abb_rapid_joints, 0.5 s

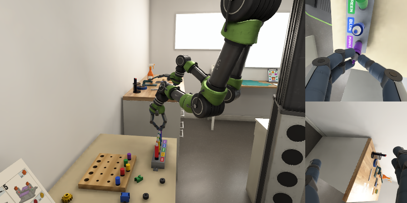R joints 18 3 121 0 -107 0, 569 -374 320, 80 -25 -54, 52 -16 84, 126, tips 0 -75 146, 12 74 147, -12 74 147. L joints -42 17 78 -27 -78 -118, 485 -99 129, -13 -7 -99, 95 30 -14, 4, tips 0 11 145, 12 -10 148, -12 -9 147. Torso joints 755. Base. Camera 73 889 594, 40 -87 -28, -91 -42 0
T_ROB_R: MoveAbsJ [17.5,2.6,121.0,0.2,-106.5,-0.1], vmax, fine, tool0;
T_ROB_R: g_MoveTo 126.1;
T_ROB_R: Set_thumb [0.0,-74.9,145.6];
T_ROB_R: Set_index [11.5,73.7,146.7];
T_ROB_R: Set_middle [-11.5,73.7,146.7];
T_ROB_L: MoveAbsJ [-41.8,16.7,78.3,-27.1,-77.6,-118.4], vmax, fine, tool0;
T_ROB_L: g_MoveTo 3.8;
T_ROB_L: Set_thumb [0.0,11.3,145.5];
T_ROB_L: Set_index [11.5,-10.3,147.6];
T_ROB_L: Set_middle [-11.5,-8.9,147.1];
Set_torso [754.8];
Set_base [0.0,0.0,0.0];

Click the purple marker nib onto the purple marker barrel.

T_ROB_R: MoveAbsJ [17.4,3.0,120.4,0.1,-106.5,-0.1], vmax, fine, tool0;
T_ROB_R: Set_index [11.5,73.6,146.8];
T_ROB_R: Set_middle [-11.5,73.6,146.8];
T_ROB_L: MoveAbsJ [-41.6,17.1,74.8,-27.4,-74.8,-117.2], vmax, fine, tool0;
T_ROB_L: g_MoveTo 0.0;
T_ROB_L: Set_thumb [0.0,6.3,143.8];
T_ROB_L: Set_index [11.5,-4.9,145.0];
T_ROB_L: Set_middle [-11.5,-5.4,145.8];
